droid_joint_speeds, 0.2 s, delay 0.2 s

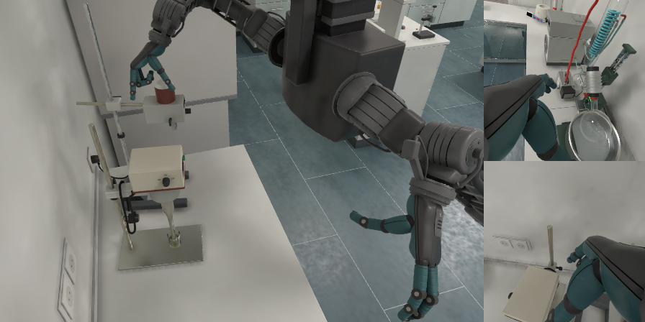R joints 132 70 -114 129 -91 68 -90, 464 -198 598, -2 47 -88, 93 -32 -19, 72, tips 15 -12 123, 15 106 124, 6 43 74, -10 40 66. L joints -46 50 91 137 72 -99 98, 301 548 622, 61 -30 -73, -13 -95 27, 96, tips 15 36 106, 21 -129 107, 4 -130 108, -13 -131 104. Torso joints 690. Base. Camera 632 778 1138, -32 -69 -64, -90 43 -1

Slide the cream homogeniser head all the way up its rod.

[0.00, 0.00, 0.00, 0.00, 0.00, 0.00, 0.00, 0.25, 0.000, 0.000, 0.000, 0.000, 0.000, 0.000, 0.000, 0.000, 0.000, 0.000, 0.000, 0.000, 0.00, 0.00, 0.00, 0.00, 0.00, 0.00, 0.00, 0.00, 0.000, 0.000, 0.000, 0.000, 0.000, 0.000, 0.000, 0.000, 0.000, 0.000, 0.000, 0.000, 0.000, 0.000, 0.000, 0.03]
